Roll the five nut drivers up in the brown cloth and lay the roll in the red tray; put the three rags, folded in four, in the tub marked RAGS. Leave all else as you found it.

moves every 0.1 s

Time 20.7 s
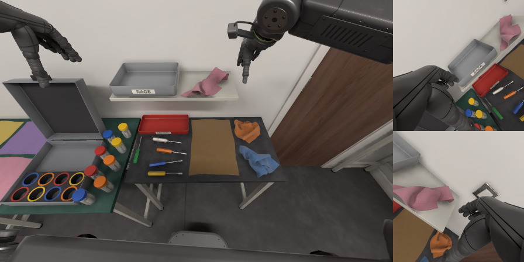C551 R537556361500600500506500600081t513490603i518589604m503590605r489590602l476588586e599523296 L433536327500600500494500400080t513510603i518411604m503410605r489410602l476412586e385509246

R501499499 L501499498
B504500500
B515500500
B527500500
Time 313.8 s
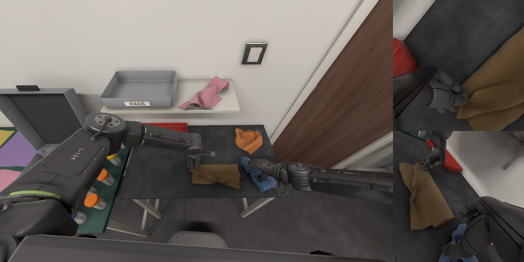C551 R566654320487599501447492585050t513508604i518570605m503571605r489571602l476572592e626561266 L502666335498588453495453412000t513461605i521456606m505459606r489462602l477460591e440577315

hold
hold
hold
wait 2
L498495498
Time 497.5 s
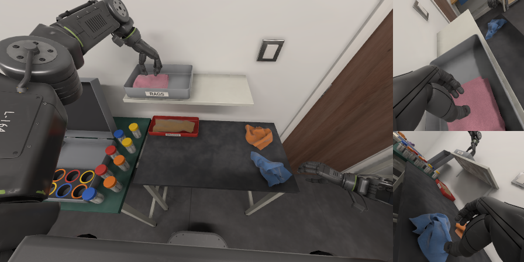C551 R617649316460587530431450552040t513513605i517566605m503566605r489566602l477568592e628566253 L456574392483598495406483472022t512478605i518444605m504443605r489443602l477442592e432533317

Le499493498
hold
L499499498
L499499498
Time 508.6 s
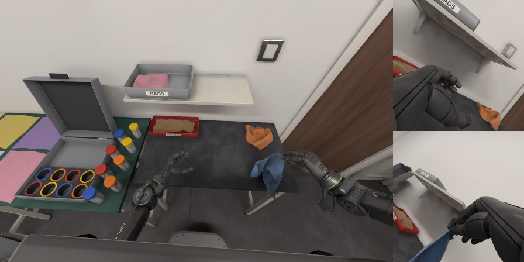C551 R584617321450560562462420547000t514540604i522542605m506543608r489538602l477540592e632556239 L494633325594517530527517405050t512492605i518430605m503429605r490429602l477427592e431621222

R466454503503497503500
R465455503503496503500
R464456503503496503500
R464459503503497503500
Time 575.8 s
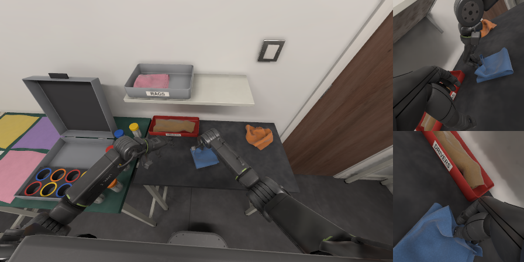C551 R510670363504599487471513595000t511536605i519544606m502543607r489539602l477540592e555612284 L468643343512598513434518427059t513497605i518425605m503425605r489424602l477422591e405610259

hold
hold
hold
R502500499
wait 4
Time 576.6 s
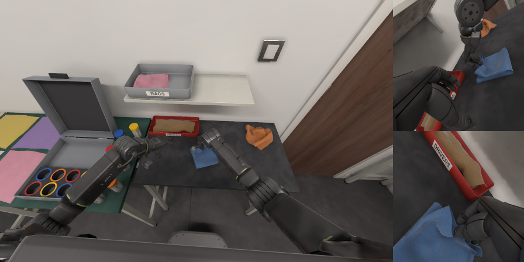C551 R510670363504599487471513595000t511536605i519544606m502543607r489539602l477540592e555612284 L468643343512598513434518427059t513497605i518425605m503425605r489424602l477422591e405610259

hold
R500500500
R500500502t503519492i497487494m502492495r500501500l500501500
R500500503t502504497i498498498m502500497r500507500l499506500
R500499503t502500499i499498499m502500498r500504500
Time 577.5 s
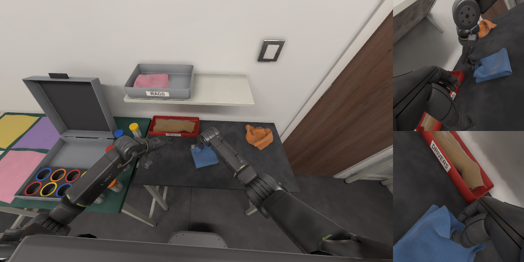C551 R509670366504599487471513595007t513529604i518549605m504549605r489549602l477550592e553610286 L468643343512598513434518427059t513497605i518425605m503425605r489424602l477422591e405610259

R499499503t500493500i500507500m500507501r500508500l500507500
R500498503t500498500i500503500m500503500r500504500l500504500
R500498503500500500500t500493500i500508500m500508500r500508500l500508500
R500497504t500498500i500503500m500502500r500502500l500503500
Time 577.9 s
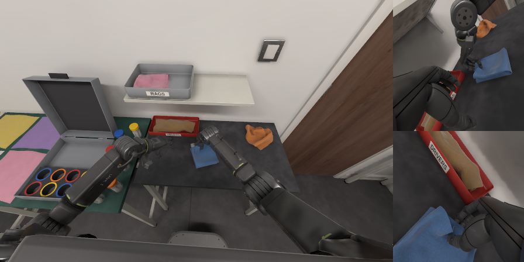C551 R509670367504599487471514595019t513524605i518555605m503556605r489556602l477557592e552609287 L468643343512598513434518427059t513497605i518425605m503425605r489424602l477422591e405610259

R500494503t500493500i500507500m500506500r500507500l500507500
R500491501t500498500i500502500m500502500r500502500l500503500
R500488500t500492500i500507500m500507500r500507500l500508500
R500487499t500498500i500502500m500502500r500502500l500502500
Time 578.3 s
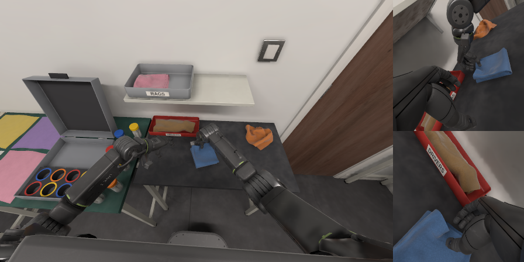C551 R508667368504599487471513595030t513518605i518561605m503561605r489561602l477563592e552608288 L468643343512598513434518427059t513497605i518425605m503425605r489424602l477422591e405610259

R501483499t500493500i500506500m500507500r500507500l500506500
R501480499t500498500i500502500m500502500r500502500l500501500
R501478499t500493500i500507500m500507500r500507500l500505500
R501479498t500493500i500507500m500506500r500507500l500505500
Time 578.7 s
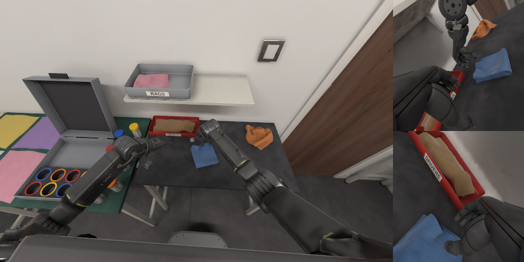C551 R508660368504599487471513595041t513513605i518566605m503566605r489567603l477567592e553608288 L468643343512598513434518427059t513497605i518425605m503425605r489424602l477422591e405610259

R501485498m500506500r500506500
Rl500503500
R501497499l500502500
Rl500502500
hold
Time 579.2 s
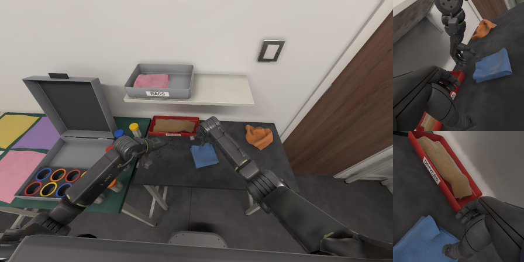C551 R508657368504599487471513595050t513508605i518571605m503571605r489571602l477573592e554608288 L468643343512598513434518427059t513497605i518425605m503425605r489424602l477422591e405610259

hold
L502500497500501500500
L505502493499504499500
L511505488498508498500e501502499
L516508481498513496500e503503497
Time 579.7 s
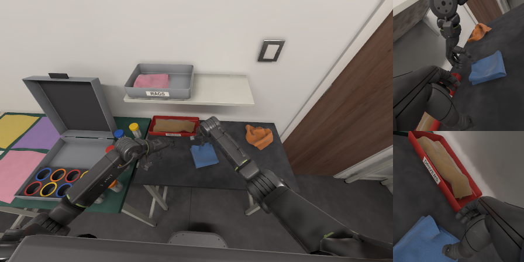C551 R508657368504599487471514595050t513508605i518571605m503571605r489571602l477573592e554608288 L469643341513598512431518430059t513497605i518425605m503425605r489424602l477422591e405610259

L522510474497517494500e504504495
L527510468498520491500e503504493
L531509463498523488500e504504492
L534506458500525484500e504505490
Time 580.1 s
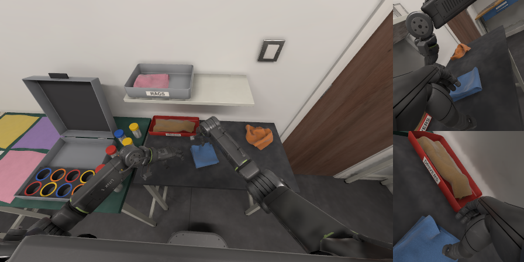C551 R508657368504599487471514595050t513508605i518571605m503571605r489571602l477573592e554609288 L480647328527596503417525450059t513497605i518425605m503425605r489424602l477422591e406612256

L536501456502526479500
L536496455505524475500e505506487
L535491458507520471500e506506486
L533486461509515468500e507506485
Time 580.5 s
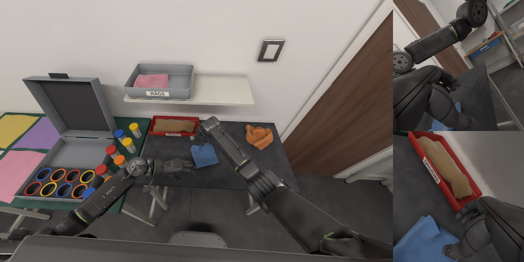C551 R508657368504599487471514595050t513508605i518571605m503571605r489571602l477573592e554608288 L493645313555583498419553477059t513497605i518425605m503425605r489424602l477422591e408613252

L530482468511508466500e507506484
L525480476512501465500e508506483
L518480485512492466500e508506482
L511483493511484469500e508505481
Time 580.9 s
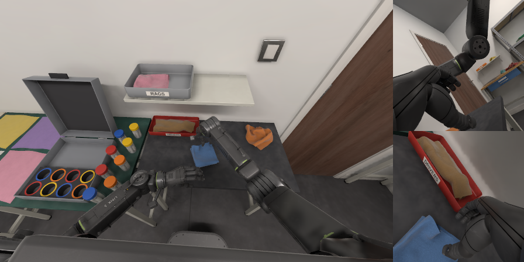C551 R508657368504599487471514595050t513508605i518571605m503571605r489571602l477573592e554608288 L502637305584553509448584488059t513497605i518425605m503425605r489424602l477422591e410615245

L504489501509477474500e508504481
L498498507507472480500e508504481
L492508511503468487500e508503481
L487518512500466493500e507503481
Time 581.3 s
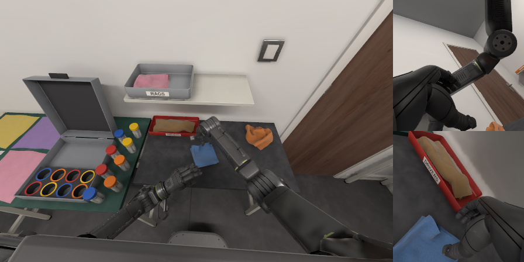C551 R508657368504599487471514595050t513508605i518571605m503571605r489571602l477573592e554608288 L501637309585531542474595481059t513497605i518425605m503425605r489424602l477422591e412617239

L484527510496466499500e507502481
L482535506493468505500e507501481
L482541501490471509500e506500482
L483543496488475512500e506500484
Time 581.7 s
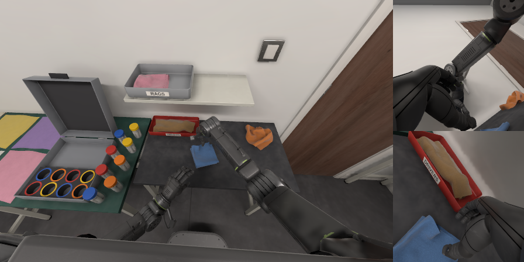C551 R508657368504599487471513595050t513508605i518571605m503571605r489571602l477573592e554608288 L494649312562540567480591465059t513497605i518425605m503425605r489424602l477422591e415617232

L485543492487479514500e505500485
L487541489487483514500e505500487
L489537486488487513500e504500488
L491532486490490511500e504499490
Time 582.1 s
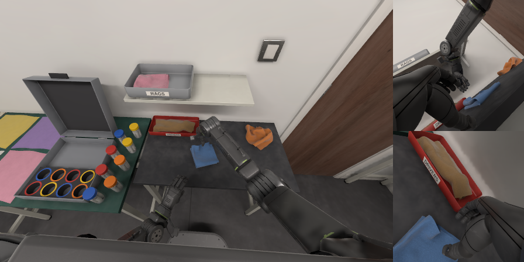C551 R508657368504599487471514595050t513508605i518571605m503571605r489571602l477573592e554608288 L488664309540559570475581447059t513497605i518425605m503425605r489424602l477422591e416617228

L493525487491493509500e503499492
L496517490493496507500e502499494
L498510494e501500496
L499504497498499502500e501500498
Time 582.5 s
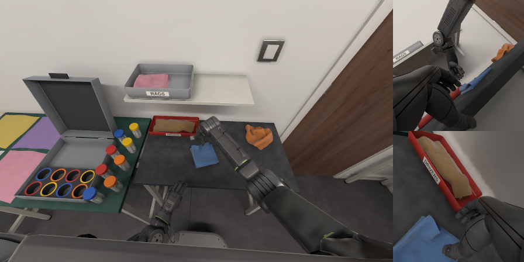C551 R508657368504599487471514595050t513508605i518571605m503571605r489571602l477573592e554608288 L487671306532567567472575440059t513497605i518425605m503425605r489424602l477422591e417616226

hold
hold
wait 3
L502500499
hold
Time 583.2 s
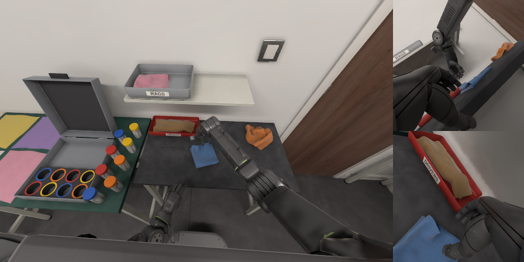C551 R508657368504599487471514595050t513508605i518571605m503571605r489571602l477573592e554608288 L487671306532567567472574439059t513497605i518425605m503425605r489424602l477422591e417617225

hold
hold
R514499484500496500500t500499500i500501500m500501500r500501500l500501500e528504495
R528499469500493500500t500497500i500503500m500503500r500503500l500502500e553506487
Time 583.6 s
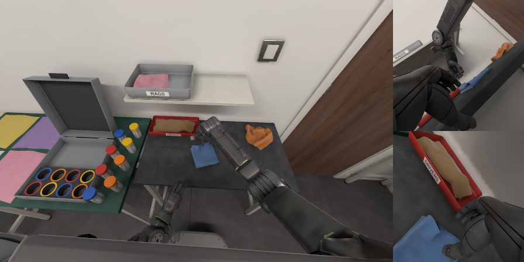C551 R510657367504599487470513595050t513508605i518571605m503571605r489571602l477573592e557609288 L487671306532567567472574439059t513497605i518425605m503425605r489424602l477422591e417617225

R536501459500491500500e562507479
R536501458499490500500l500501500 L502499499
R531501462499490500500t500498500i500502500m500502500r500502500l500501500
R525500467499490500500t500497500i500502500m500502500r500502500l500502499
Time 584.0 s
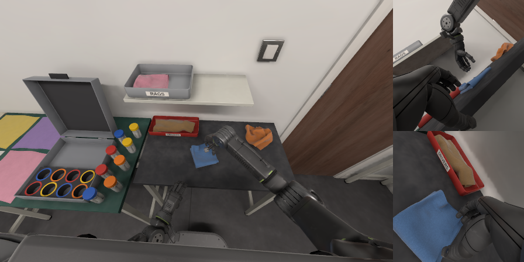C551 R520657355506599488461513591056t513505605i518573605m503573605r489574602l477575592e576611280 L487671306532567567472574439059t513497605i518425605m503425605r489424602l477422591e417617225

R519501473499490500500t500498500m500502500
R514503477499491500500
R510510480499492500500
R507517483499494500500
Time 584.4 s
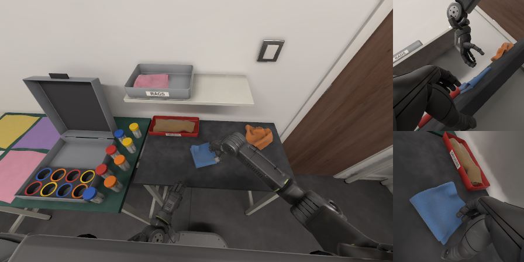C551 R527659345507599489450513585059t513503605i518575605m503575605r489576602l477574592e585612273 L487671306532567567472574439059t513497605i518425605m503425605r489424602l477422591e417617226

R505522487499495500500
R503522491500496500500
R502519495500497500500
R501514498
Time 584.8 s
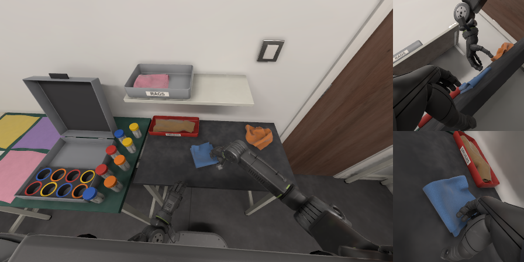C551 R529667341508599489445514582059t513503605i518575605m503576605r489576602l477574592e586613271 L487671306532567567472574439059t513497605i518425605m503425605r489424602l477422591e417617226

R500511499
R500509499
R500507499
R500505499
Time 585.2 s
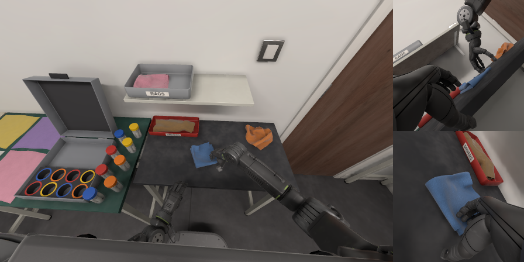C551 R529670341508599488445514582059t513503605i518575605m503576605r489576602l477574592e585613270 L487671306532567567472574439059t513497605i518425605m503425605r489424602l477422591e417617226

hold
hold
hold
R499500495500502500500
